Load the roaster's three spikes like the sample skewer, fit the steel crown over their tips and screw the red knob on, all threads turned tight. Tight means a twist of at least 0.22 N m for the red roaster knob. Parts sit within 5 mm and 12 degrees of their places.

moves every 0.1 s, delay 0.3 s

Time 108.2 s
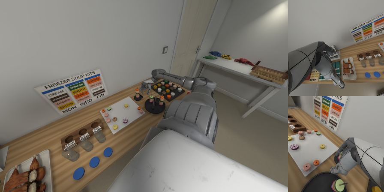C544 R501651422487596474412500547028t514520634i516581635m507547580r489544571e584585355 L394534261500600500585500448103t509510633i525388635m506387635r489387631e379501170 E441543

R454512478500491501500
R454513478501492501500
R454513478501492500500
R454513479500491500500
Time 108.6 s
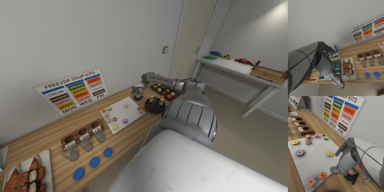C544 R481656413490596472406501535028t514520634i516581635m507547580r489544571e574590360 L394533261500600500585500448103t509510633i525388635m506387635r489387631e379501170 E441543

R454514479500491500500
R454514479500492501500
R454514479501492501500
R455514478501492500500
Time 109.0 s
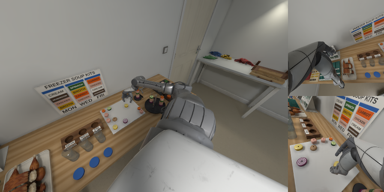C544 R461662405494596471403501522028t514520634i516581635m507547580r489544571e560599363 L394534261500600500585500448103t509510633i525388635m506387635r489387631e379501170 E441543

R454514478500492500500
R454514479500491501500
R455514479501491501500
R457513480501493500500
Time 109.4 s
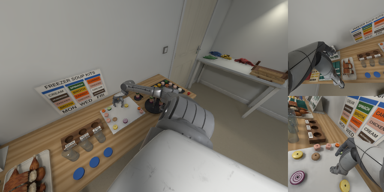C544 R441669396498596471401501510028t514520634i516581635m507547580r489544571e543606364 L394534261500600500585500448103t509510633i525388635m506387635r489387631e379500170 E441543

R462511481501494500500
R472507486
R483504491
R493501495
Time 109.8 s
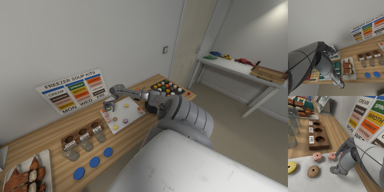C544 R422676388501596470400500498028t514520634i516581635m507547580r489544571e523611363 L395534261500600500585500448103t509510633i525388635m506387635r489387631e380500170 E441543

R499500498500500500500
R501499499
hold
R501500499
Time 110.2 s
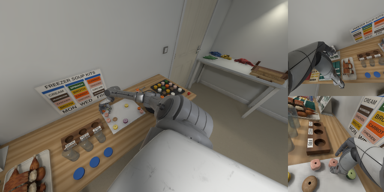C544 R415678386501596471400500496028t514520634i516581635m507547580r489544571e515613361 L395534261500600500585500448103t509510633i525388635m506387635r489387631e380500170 E441543

R501505499
R500511498t500503500i500498500
R500513498t501506500i500494500
R501512499t501509500i500491500
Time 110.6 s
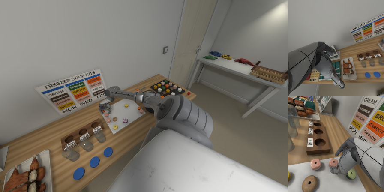C544 R415678386501596471400500496028t514520634i516581635m507547580r489544571e514613361 L395534261500600500585500448103t509510633i525388635m506387635r489387631e380500170 E441543

R501507499t501505500i500494500
Rt501505500i500494500
Rt500502499i500497499
Rt500507498i501493498m500500498r500500499
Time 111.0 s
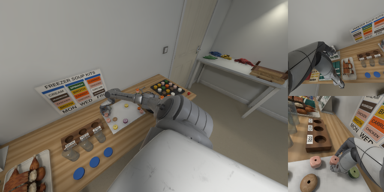C544 R415684386501596471400500496018t515527635i516575636m507547580r489544571e512614359 L395534261500600500585500448103t509510633i525388635m506387635r489387631e380500170 E441543

Rt501511497i502489497m500500496r500500497
Rt501512497i502489497
Rt501508498i501492498
R500494498t500502500i500498500m500500501r500500501
R501488498t500499500i500501500m500500502r500500502
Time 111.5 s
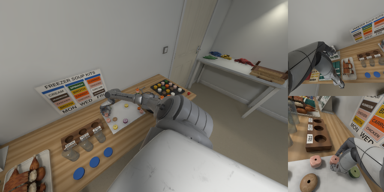C544 R415684386501596471400500496016t515528634i516572635m507548578r489544570e512614359 L395534261500600500585500448103t509510633i525388635m506387635r489387631e380500170 E441543

R501482499500502501500t500499500
R501479499500503501500t500499500i500501500m500500502
R501487499500502500500t500499500i500501500m500500501
R501498499t499497500i499503500
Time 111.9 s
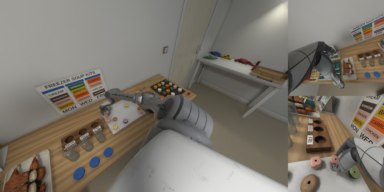C544 R415682385501596471400500496017t515527634i517573635m507547577r489544569e513614360 L395534261500600500585500448103t509510633i525388635m506387635r489387631e380500170 E441543

R500502499t499494500i499506500
Rt499495500m500500501r500500501
Ri500504500
hold
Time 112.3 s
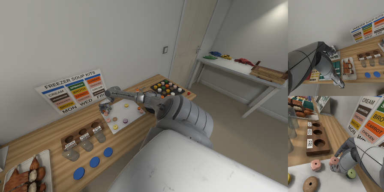C544 R415678386500596471400500499020t514526634i517575635m507547579r489544570e515613361 L395533261500600500585500448103t509510633i525388635m506387635r489387631e380500170 E441543

R501499498
R502504497m499500501
R502511497t500503500i500498500
R501514497t501506500i500495500
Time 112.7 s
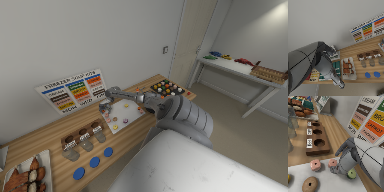C544 R415678385500596471400500499027t514521634i516581635m507547580r489544571e515613361 L395534261500600500585500448103t509510633i525388635m506387635r489387631e380500170 E441543

R501513498t501508500i500491500
R501507499t501504500i500495500
Rt501504500i500495500
Rt500499500i500498500
